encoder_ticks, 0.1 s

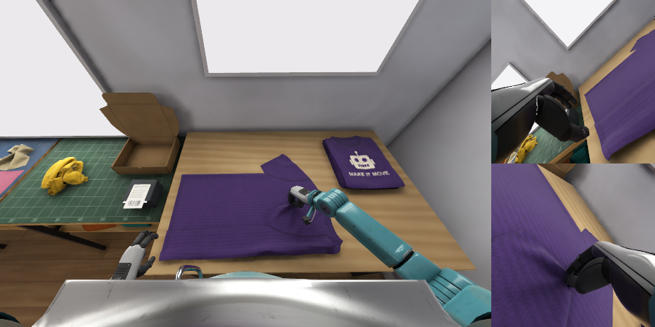R joints 10 35 -35 95 27 -45 9, 415 -210 21, -1 0 -100, 90 43 -1, 0, tips 16 43 122, 21 56 125, 4 54 124. L joints -58 10 8 125 4 3 10, 222 296 113, 50 0 -87, -87 -1 -50, 52, tips 15 -14 124, 21 -80 125, 4 -80 125. Torso joints 400. Base. Head 0 52. Camera 115 0 690, 62 0 -79, 0 -100 0
2160,2446,1644,3133,2355,1541,2153,0,16,43,122,21,56,125,4,54,124,1387,2165,2145,3474,2092,2078,2159,52,15,-14,124,21,-80,125,4,-80,125,400,0,0,2048,2048,2640

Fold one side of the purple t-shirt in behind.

2162,2450,1646,3143,2357,1532,2155,0,20,75,103,19,32,112,5,45,119,1387,2165,2145,3474,2092,2078,2159,52,15,-14,124,21,-80,125,4,-80,125,400,0,0,2048,2048,2640
